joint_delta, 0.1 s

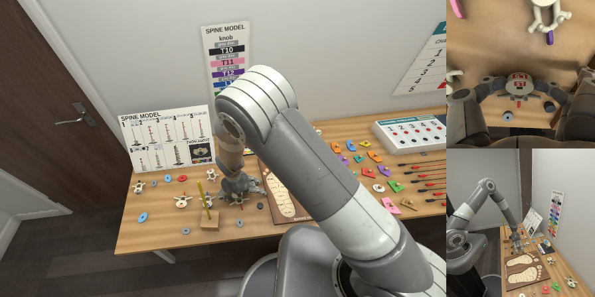R joints -68 48 -14 116 13 23 93, 333 364 12, 4 -7 -100, 52 -85 8, 46, tips 0 -37 162, 30 112 166, 0 32 160, -30 116 164. Torso joints 790. Base. Camera -63 246 858, 59 24 -77, 28 -96 -8

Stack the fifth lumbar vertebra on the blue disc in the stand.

R508473500508474513465485t500505498i500492505m500492497r500492505 B500500500
